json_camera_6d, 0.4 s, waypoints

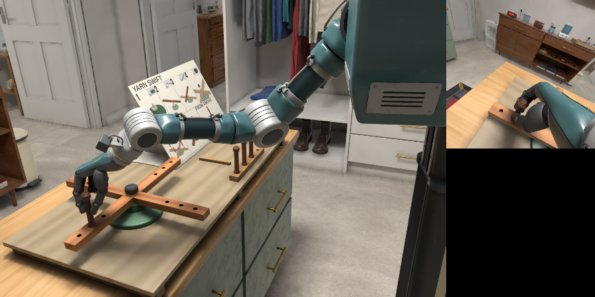R -299 133 895, -13 98 14, -93 -17 34, 6, tips 15 36 124, 23 58 125, 7 58 125, -10 40 61, -21 38 54. Base. Camera 619, -4 -91 -40
{"arm": {"position": [-0.299, 0.133, 0.895], "rotation": [-0.355, 0.084, -0.931, -0.925, -0.174, 0.337], "gripper": 0.006, "thumb": [0.015, 0.036, 0.124], "index": [0.023, 0.058, 0.125], "middle": [0.007, 0.058, 0.125], "ring": [-0.010, 0.040, 0.061], "little": [-0.021, 0.038, 0.054]}, "base": [0.000, 0.000, 0.000]}

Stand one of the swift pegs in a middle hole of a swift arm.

{"arm": {"position": [-0.300, 0.133, 0.894], "rotation": [-0.355, 0.085, -0.931, -0.925, -0.173, 0.337], "gripper": 0.012, "thumb": [0.015, 0.033, 0.124], "index": [0.024, 0.061, 0.125], "middle": [0.007, 0.061, 0.125], "ring": [-0.010, 0.040, 0.061], "little": [-0.020, 0.038, 0.054]}, "base": [0.000, 0.000, 0.000]}
